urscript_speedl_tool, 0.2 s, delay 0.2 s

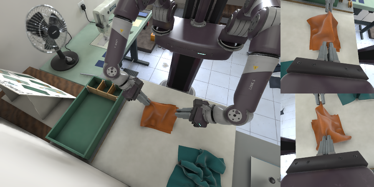R 7 566 317, 61 74 -27, -40 0 -92, 2. L 152 568 258, -65 68 34, 46 0 89, 10. Base. Camera 657, -3 84 54, 100 4 0

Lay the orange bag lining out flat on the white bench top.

speedl(in_tool([0.069, 0.067, -0.093, 0.00, 0.00, 0.00]), a=5) # right
rq_move(247) # right
speedl(in_tool([0.090, -0.070, -0.076, 0.00, 0.00, 0.00]), a=5) # left
rq_move(241) # left
set_base([0.000, 0.000, 0.00])
